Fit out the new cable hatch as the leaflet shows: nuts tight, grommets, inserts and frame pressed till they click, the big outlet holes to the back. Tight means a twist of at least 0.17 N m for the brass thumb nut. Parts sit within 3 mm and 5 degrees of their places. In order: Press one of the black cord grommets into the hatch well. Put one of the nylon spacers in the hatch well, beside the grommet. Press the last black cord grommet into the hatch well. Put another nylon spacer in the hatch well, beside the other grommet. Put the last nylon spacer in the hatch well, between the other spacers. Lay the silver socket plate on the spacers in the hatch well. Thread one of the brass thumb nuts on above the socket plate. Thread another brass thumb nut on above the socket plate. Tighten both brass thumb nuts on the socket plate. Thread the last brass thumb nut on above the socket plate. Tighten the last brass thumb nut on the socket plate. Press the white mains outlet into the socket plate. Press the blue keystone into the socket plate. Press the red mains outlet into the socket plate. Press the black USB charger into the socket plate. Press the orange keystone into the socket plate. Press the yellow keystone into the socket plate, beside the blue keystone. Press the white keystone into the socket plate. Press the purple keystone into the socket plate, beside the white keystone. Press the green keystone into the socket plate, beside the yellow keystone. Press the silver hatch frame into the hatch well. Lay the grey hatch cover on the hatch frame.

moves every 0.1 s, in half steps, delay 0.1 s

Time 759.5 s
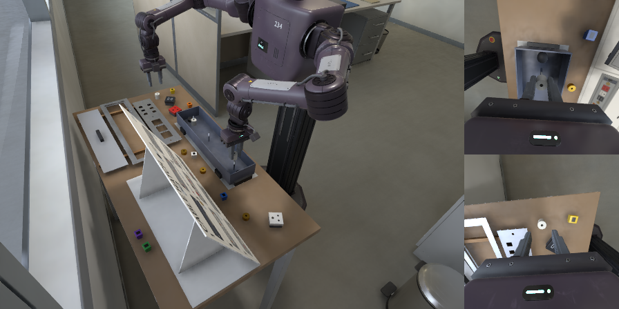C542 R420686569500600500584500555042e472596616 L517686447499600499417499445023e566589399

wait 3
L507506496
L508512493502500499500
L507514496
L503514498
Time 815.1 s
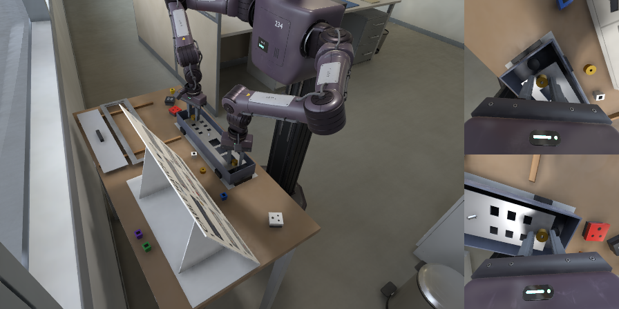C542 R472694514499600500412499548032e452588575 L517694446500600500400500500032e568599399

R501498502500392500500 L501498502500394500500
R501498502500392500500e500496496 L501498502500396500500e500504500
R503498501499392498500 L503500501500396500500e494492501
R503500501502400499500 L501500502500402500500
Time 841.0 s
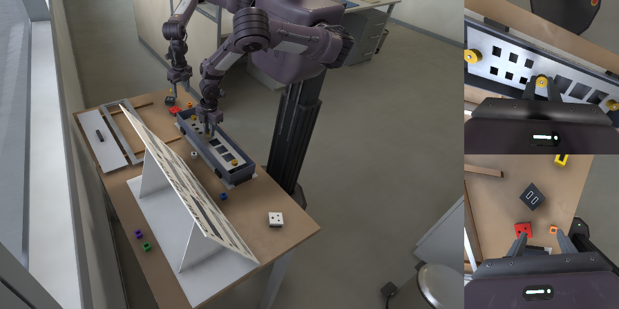C542 R454686549499600500568500573062e471589615 L490694487500600500573500431022e521569445

hold
hold
L502504499500500500510
L502504499500500500509
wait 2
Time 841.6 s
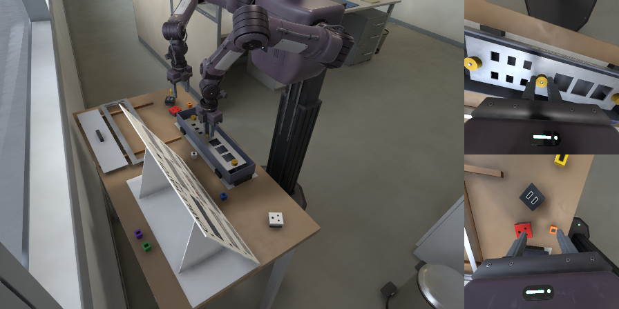C542 R454686549499600500568500573062e471589615 L490694487500600500569500428022e521568446

hold
hold
L504496500500474500500
L504494500500430500500
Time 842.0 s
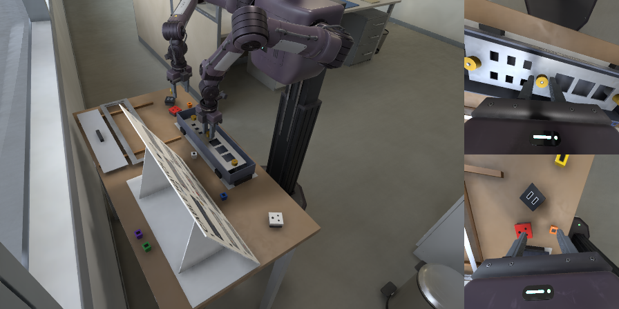C542 R453686549500600500568500573062e471589615 L490694486500600500571500430031e520568446

L504496500500402500500
L502498499498392501500
L502500499498390501500
L503500501500390500500
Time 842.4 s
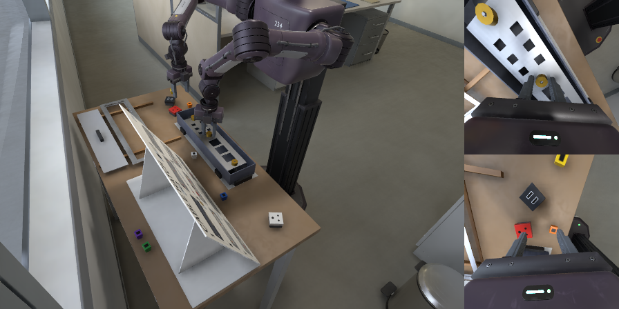C542 R454686549499600500568500573062e471589615 L490694486500600500600500497031e521574440

L503498501501390502500
L502498499499392503500
L502500499500392500500
L503500501500390500500
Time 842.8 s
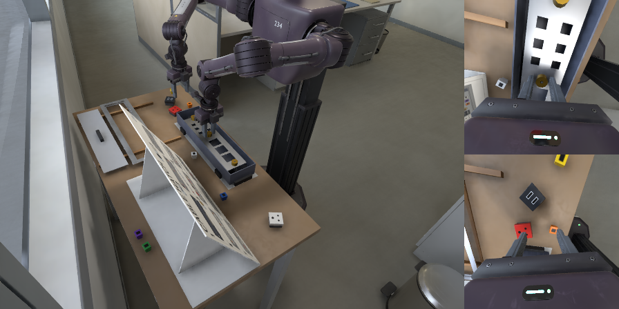C542 R454686549499600500568500573062e471589615 L490694486500600500569500572031e523583434

L503498501500390500500
L502498499500390500500e507532489
L503500498500392500500
L504500500500392500500
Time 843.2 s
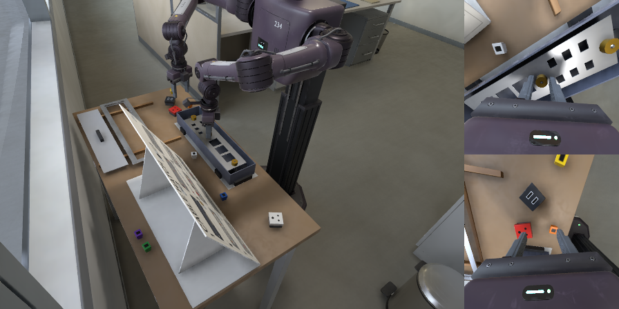C542 R454686549499600500568500573062e471589615 L490694487500600500492500600031e525591430

L503498501500390500500
L503498501498390501500e501516502
L502500499498392501500e499504503
L502500499500392500500e498500504
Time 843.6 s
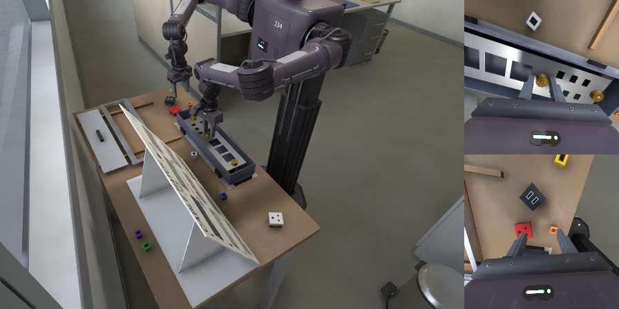C542 R454686549499600500568500573062e471589615 L490694487500600500421500561031e527597429

L502500499500390500500e500502500
L502498499500390500500e498502504
L503498501500390500500e500500500
L503498501500390500500e498500504
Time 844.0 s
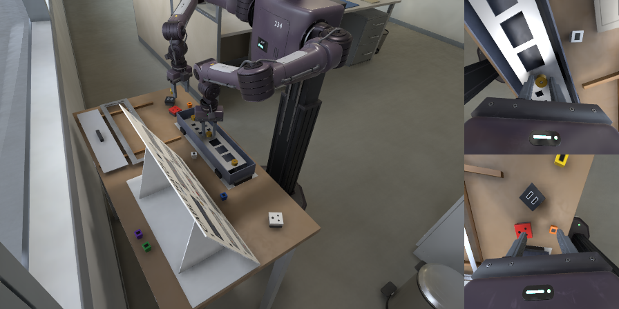C542 R454686549499600500568500573062e471589615 L490694487500600500404500472031e527597429

L504500500500390500500e500500500
L503500498500390500500e500502500
L502498499500392500500e500500500
L502498499500392500500
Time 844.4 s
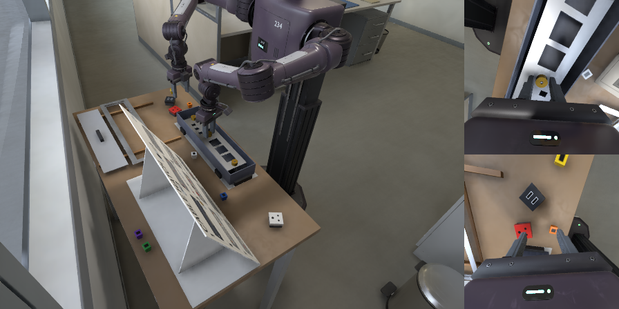C542 R454686549499600500568500573062e471589615 L490694486500600500448500415031e527597429

L503498501500416500500
L504500500500460500500
hold
hold
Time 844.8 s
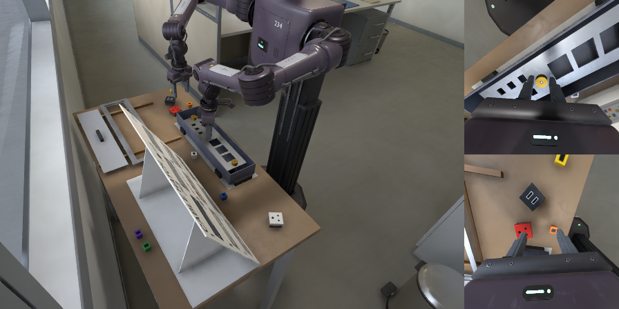C542 R454686549499600500568500573062e471589615 L491694486500600500494500400031e528600428

L503498501500500500486
hold
hold
hold
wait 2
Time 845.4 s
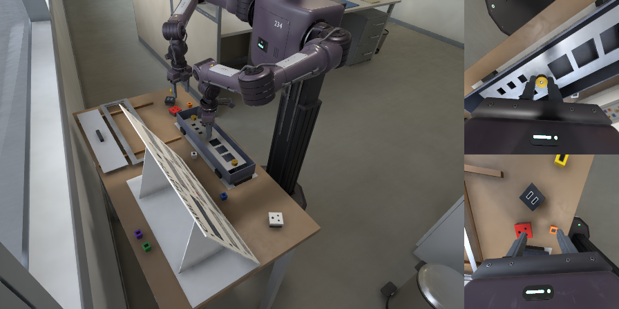C542 R454686549499600500568500573062e471589615 L490694487500600500494500400023e528601428

L502500499501508502500
L502500499501546502500e495484503
L502500499500588500500
L502502499500606500500
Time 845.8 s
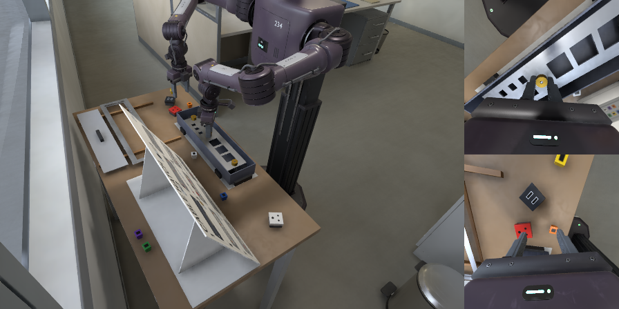C542 R454686549499600500568500573062e471589615 L490694487500600500479500402023e527599428

L502502499500608500500e488464512
L502502499500608500500
L502502499500608500500
L503502501500608500500
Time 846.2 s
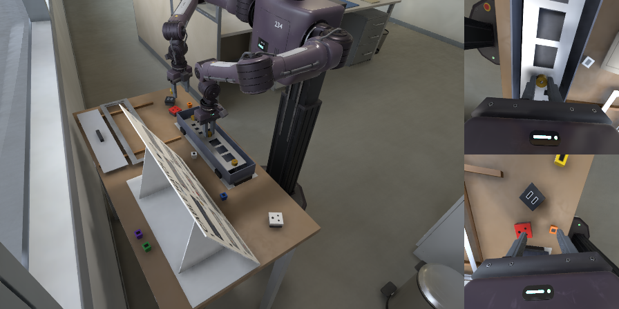C542 R454686549499600500568500573062e471590615 L490694487500600500414500448023e525592430

L503502501500608500500e490466515
L503502501501608502500
L503502501501608502500
L503502501500608500500e489464525
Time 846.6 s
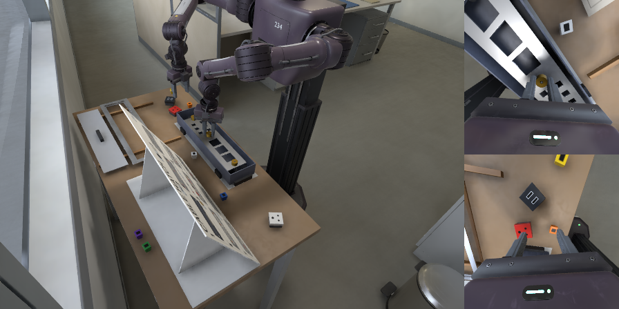C542 R454686549499600500568500573062e471590615 L490694487500600500404500528023e523584433

L503502501500608500500
L503502501500608500500
L503502501500608500500e491468531
L503502501500608500500e495476522
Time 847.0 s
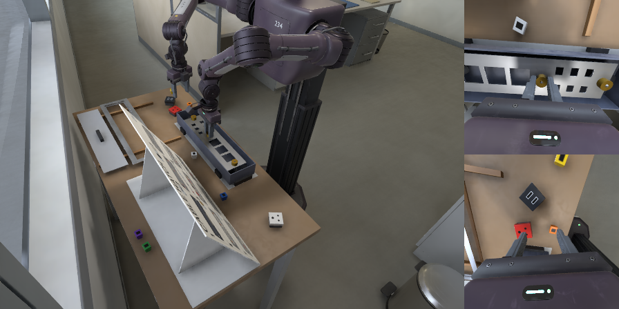C542 R454686549499600500568500573062e471589615 L490694487500600500455500590023e522577438

L503502501500608500500
L502502499500608500500e499494505
L502502499500608500500e500508496
L502502499500608500500e499506498
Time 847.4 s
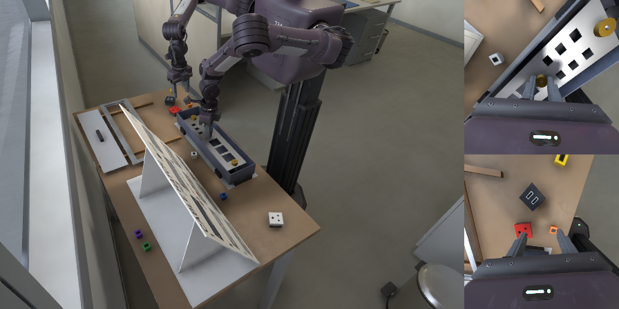C542 R454686549499600500568500573062e471589615 L490694487500600500536500593023e521572442

L502502499500608500500e498504501
L502502499500608500500e499506498
L502502499500608500500e498504501
L502502499500608500500e498502504
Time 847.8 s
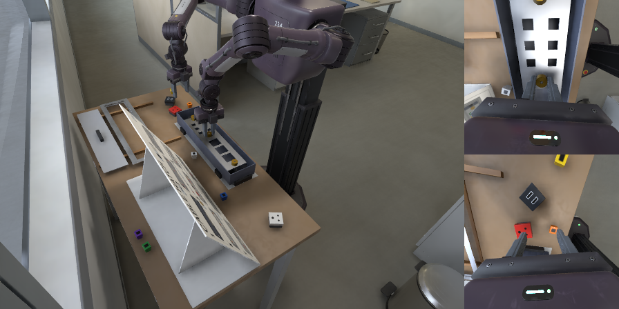C542 R454686549499600500568500573062e471589615 L490694487500600500596500527023e521572442

L502502499500608500500e498504501
L502502499500608500500
L502502499500600500500
L502502499500562500500
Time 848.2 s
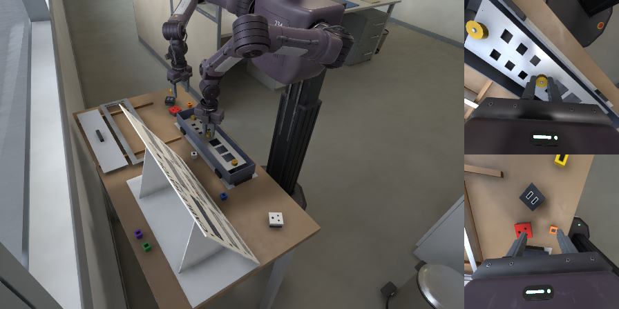C542 R454686549499600500568500573062e471589615 L490694487500600500590500456023e521571443

L502502499500522500500
hold
hold
L502502499500498500510
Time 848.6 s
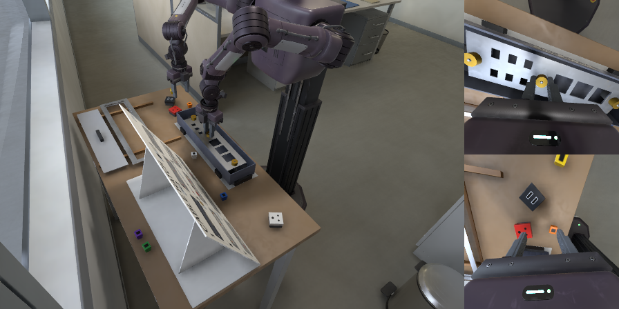C542 R454686549499600500568500573062e471589615 L490694487500600500574500432023e521569445

L502502499500498500509
hold
hold
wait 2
L503498501500492500500
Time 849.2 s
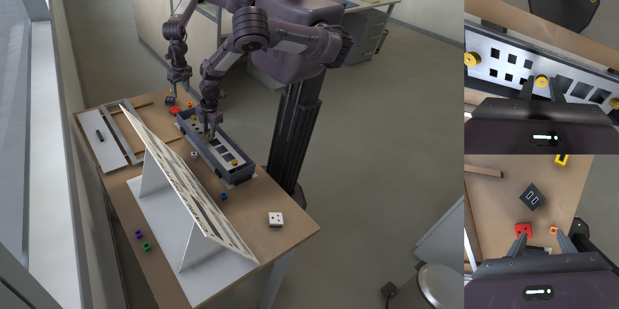C542 R454686549499600500568500573062e471589615 L490695486500600500574500433032e520569445

L504496500500452500500
L504496500500410500500
L503498501500392500500
L502500499500388500500
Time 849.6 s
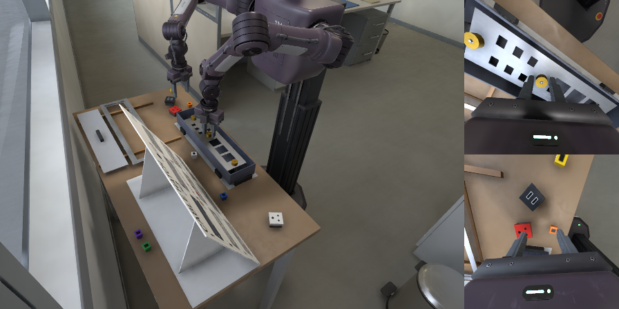C542 R454686549499600500568500573062e471589615 L491694487500600500593500463032e521572442

L502500499500388500500
L502498499500388500500
L503498501498388501500
L503498501498390501500
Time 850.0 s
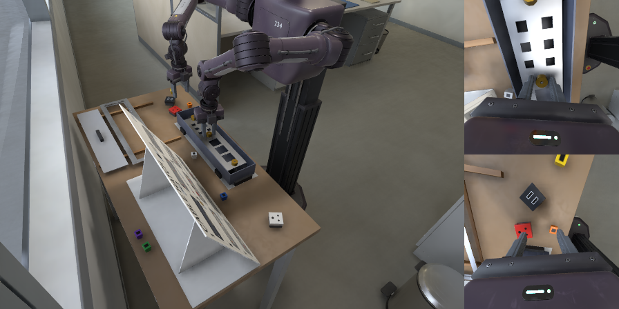C542 R454686549499600500568500573062e471589615 L490694486500600500589500546032e523581435

L502500499500390500500
L502500499500388500500
L502500499500388500500
L503498501498390501500
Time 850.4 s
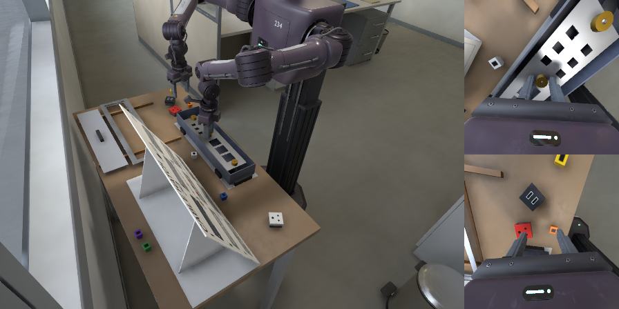C542 R454686549499600500568500573062e471589615 L490694486500600500523500597032e525590431

L503498501498390501500
L503500501501388502500e508528493
L502500499501388502500e503516498
L503498498500388500500e499508503
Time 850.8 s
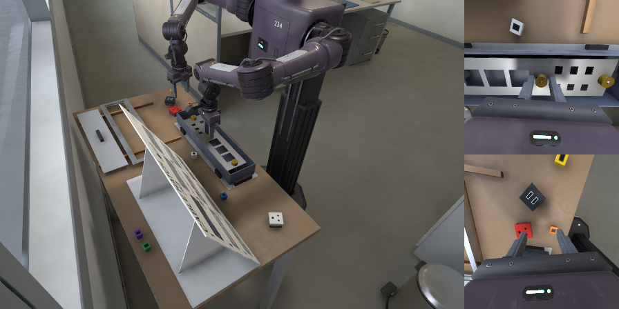C542 R454686549499600500568500573062e471589615 L490694487500600500442500582032e527597429

L502498499500388500500e496494505
L503500501500390500500e498500504
L503498501500390500500e498500504
L504498500500388500500e500502500
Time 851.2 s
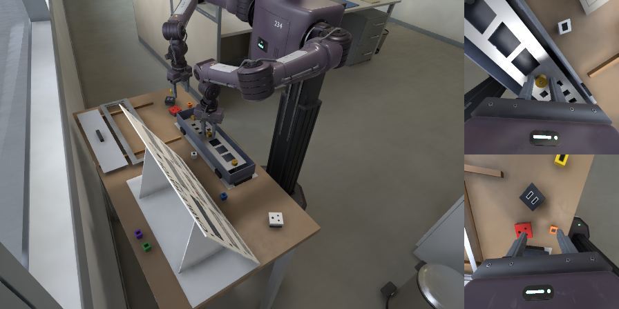C542 R454686549499600500568500573062e471589615 L490694487500600500401500510032e527597429

L502498499500388500500e498502504
L502500499500388500500e499506503
L502500499500388500500e496494505
L504500500500388500500
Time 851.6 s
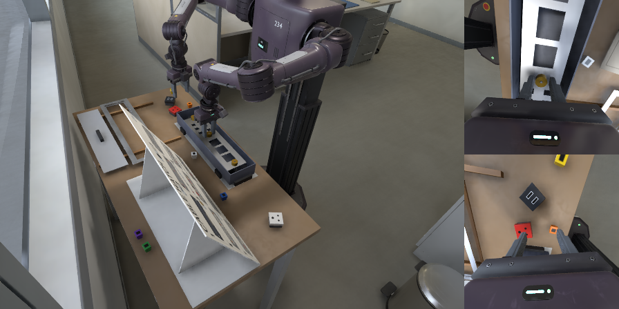C542 R454686549499600500568500573062e471589615 L490694487500600500427500432032e527598429

L503498501500388500500e505520497
L503498498500396500500e505516497
L503498498500436500500
hold
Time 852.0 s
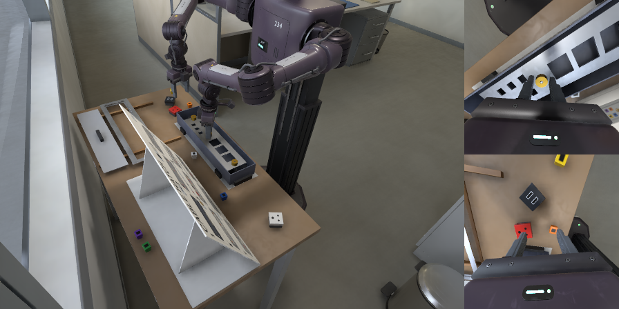C542 R454686549499600500568500573062e471589615 L490694486500600500502500400032e527600428

hold
hold
L503498501500500500486
hold
hold
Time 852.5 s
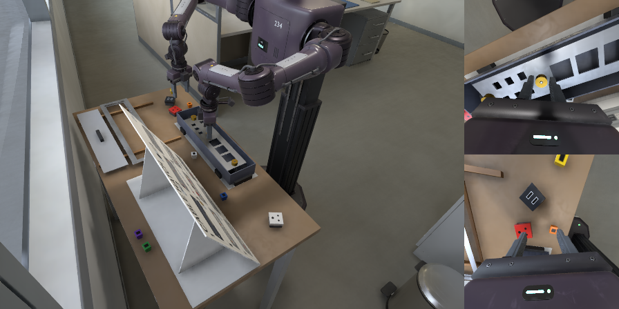C542 R454686549499600500568500573062e471589615 L490694486500600500511500401032e528600428

hold
hold
hold
L502500499501526502494
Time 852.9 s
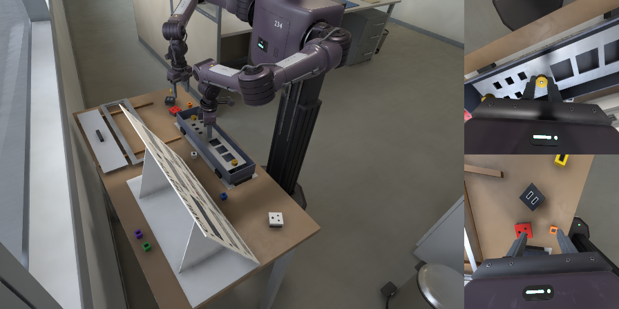C542 R454686549499600500568500573062e471589615 L490694487500600500511500401023e528600428

L502502499501572502500e493476504
L502502499500602500500
L502502499500610500500
L502502499500610500500e488468514
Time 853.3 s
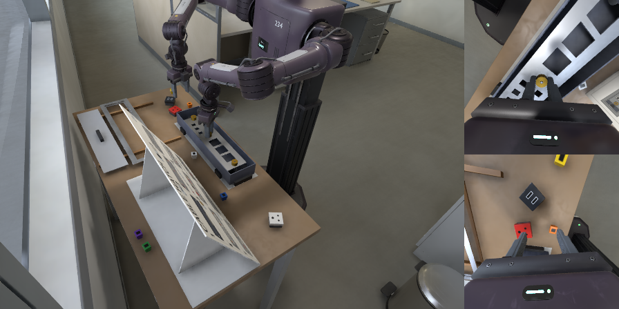C542 R454686549499600500568500573062e471589615 L490694487500600500456500410023e526596429

L502502499500612500500
L502502499500612500500
L502502499500612500500e489464516
L502502499500612500500
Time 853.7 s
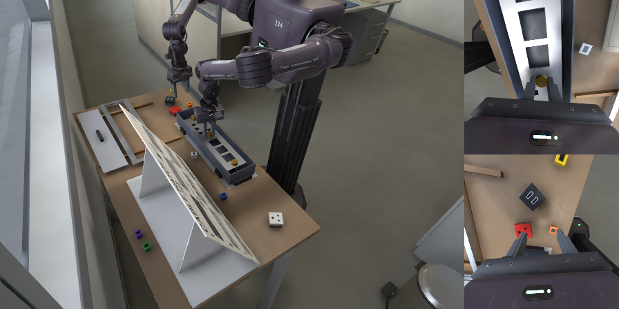C542 R454686549499600500568500573062e471589615 L490694487500600500401500485023e524587433

L502502499500612500500
L502502499500610500500e492464521
L502502499500610500500
L502502499500612500500
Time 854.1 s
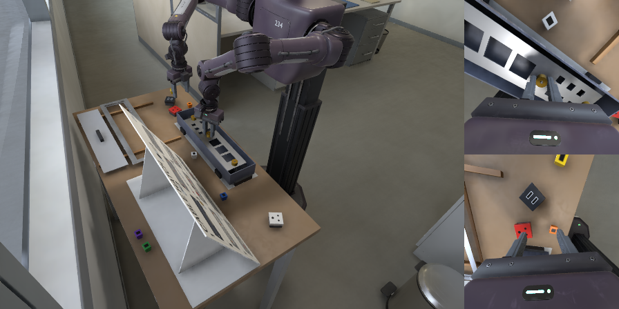C542 R454686549499600500568500573062e471589615 L490694487500600500417500556023e522581436

L502502499500612500500e491466531
L502502499500612500500e494472525
L502502499500612500500e496486516
L502502499500612500500e497500507
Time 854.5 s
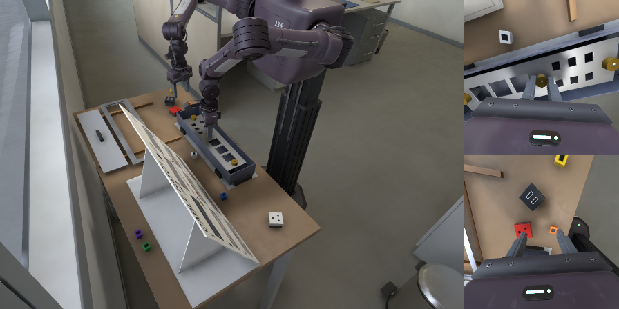C542 R454686549499600500568500573062e471589615 L490694487500600500488500599023e521573441

L502502499500612500500e499508498
L502502499500610500500e499508498
L502502499500610500500e498502504
L502502499500612500500e498502504
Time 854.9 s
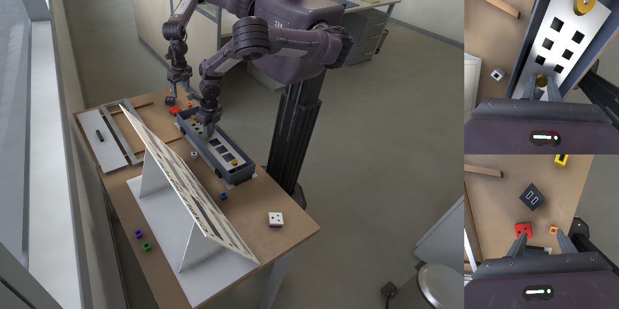C542 R454686549499600500568500573062e471589615 L490694487500600500567500574023e521573441

L502502499500612500500e498506501
L502502499500612500500e499508498
L502502499500610500500e498504501
L503502501500612500500e498504504
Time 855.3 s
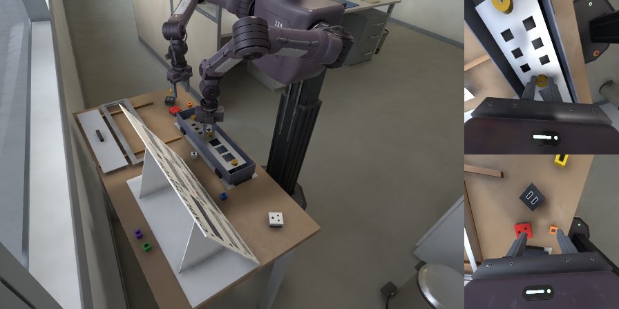C542 R454686549499600500568500573062e471589615 L490694487500600500600500498023e521573441

L503502501500612500500
L503502501500586500500
L502502499500540500500
L502502499500510500500
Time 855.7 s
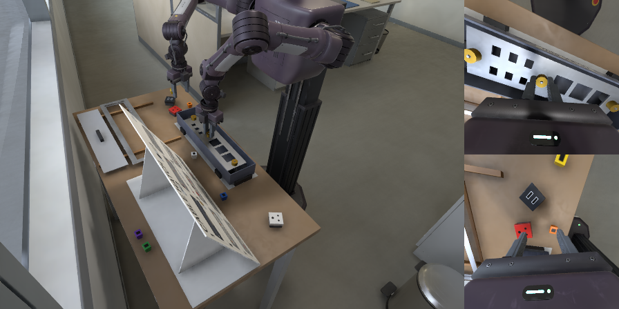C542 R454686549499600500568500573062e471589615 L490694487500600500575500434023e521570444

hold
hold
L502502499500498500510
L503502501500498500509
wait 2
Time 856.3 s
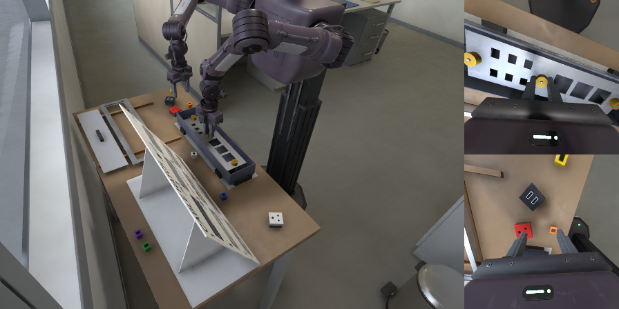C542 R454686549499600500568500573062e471589615 L490694487500600500574500433023e521570444

hold
L503500501
L503498501500474500500
L503496501500430500500
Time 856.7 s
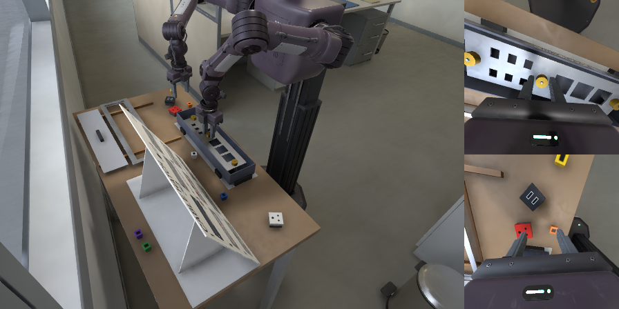C542 R454686549499600500568500573062e471589615 L490695487500600500579500439032e521571444

L503496498500400500500
L503498498500392500500
L502500499500392500500
L502500499500392500500
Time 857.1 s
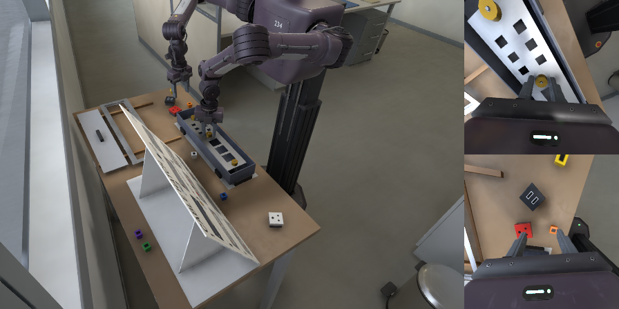C542 R454686549499600500568500573062e471589615 L491694487500600500600500503032e522576439

L503498501500390500500
L503498501498390501500
L502500499498390501500
L502500499501390502500
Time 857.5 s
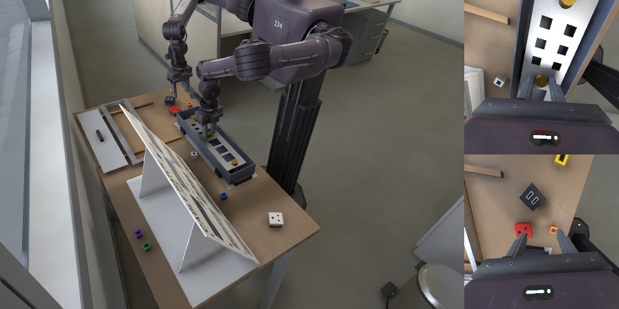C542 R454686549499600500568500573062e471589615 L490694487500600500564500577032e523585433

L503500501501392502500
L504498500500392500500
L503498498500390500500
L502500499500390500500e505528497
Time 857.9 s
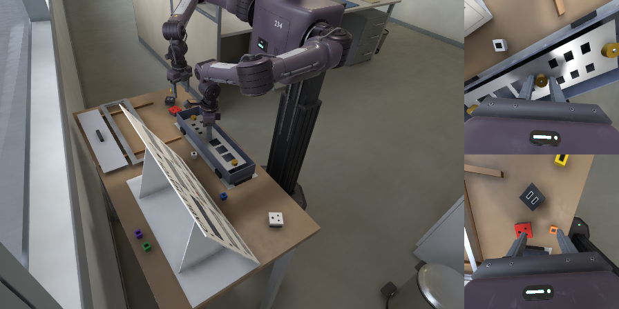C542 R454686549499600500568500573062e471589615 L491694486500600500486500599032e526593430

L503500501500390500500
L503498501500392500500e499508503
L502498499500392500500e498502504
L502498499500390500500e496496505
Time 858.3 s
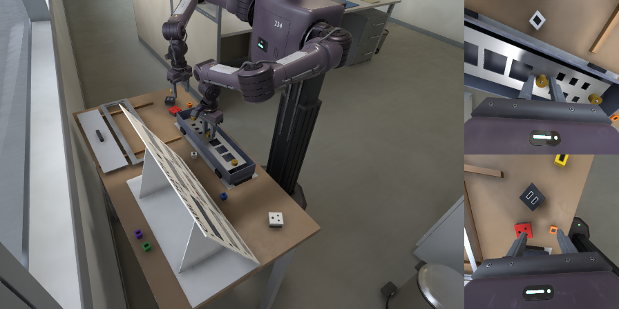C542 R454686549499600500568500573062e471589615 L490694487500600500417500556032e527598428

L502500499500390500500e496496505
L503500501500392500500e498500504
L504498500500390500500e498500504
L503498498500390500500e500500500
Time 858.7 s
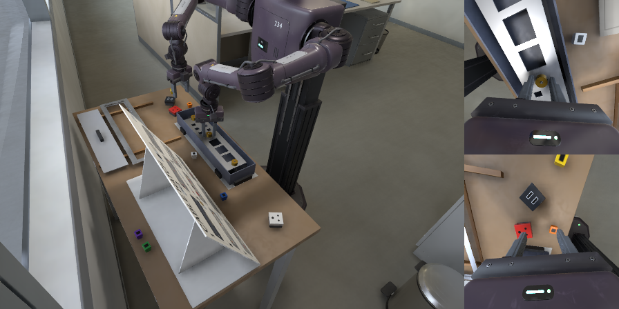C542 R454686549499600500568500573062e471589615 L490695487500600500403500475032e527598429

L502500499500392500500e498502504
L502500499500390500500e498502504
L503498501500390500500e498502504
L503498501500390500500e500500500
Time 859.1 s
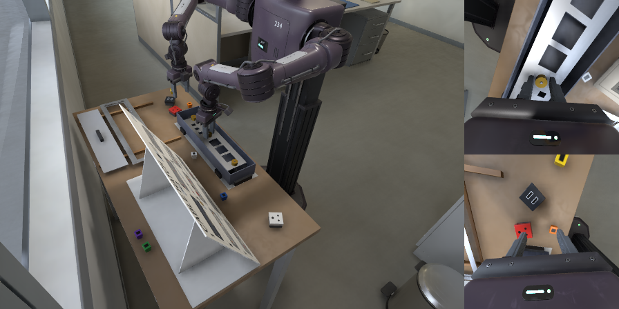C542 R454686549499600500568500573062e471589615 L490695486500600500454500411032e527598429

L503498501500392500500
L502498499500392500500
L503500498500414500500
L503500498500460500500
